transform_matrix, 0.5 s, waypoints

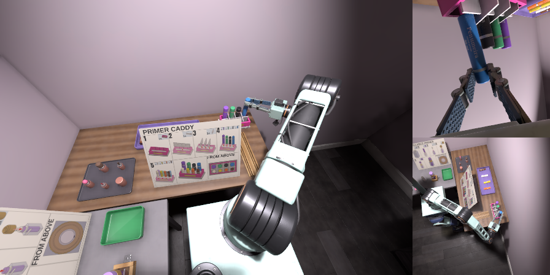R 597 -229 165, 64 76 -12, -76 65 0, 26. Base. Head -10 54. Camera -8 122 734, 58 -10 -81, -17 -98 0
matrix: -0.079 -0.763 0.642 0.597 -0.094 0.647 0.757 -0.229 -0.992 -0.001 -0.122 0.165; gripper: 0.026
base: 0.000 0.000 0.000
head: -0.176 0.942

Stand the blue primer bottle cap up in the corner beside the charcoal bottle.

matrix: -0.079 -0.760 0.645 0.597 -0.094 0.650 0.754 -0.230 -0.992 -0.001 -0.123 0.122; gripper: 0.000
head: -0.175 0.940
